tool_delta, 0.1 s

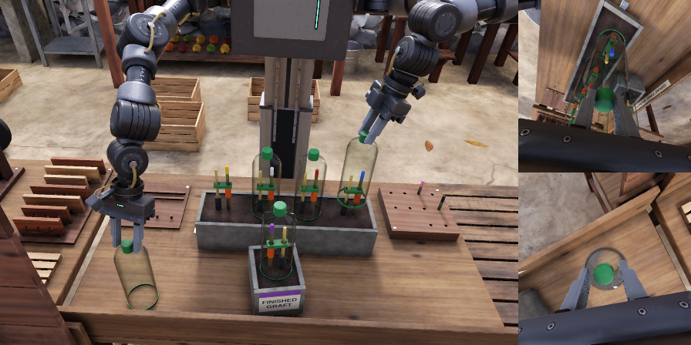R -289 696 592, -10 94 -32, -95 0 30, 42. L 271 536 807, -34 94 -7, 21 1 -98, 26. Base. Camera 1689, 1 63 77, 100 -2 0

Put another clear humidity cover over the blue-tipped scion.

R500500499500500500500 L513500533500500500490 B500500500
